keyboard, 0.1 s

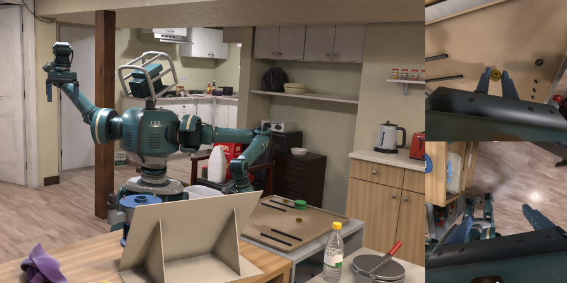R -627 185 1812, 0 100 0, -98 0 20, 110. L 170 601 1679, 21 97 9, -37 0 93, 24. Base. Camera 652, 1 18 98, 100 -5 0

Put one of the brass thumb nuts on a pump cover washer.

L> d4 w1 i2 l5 x10
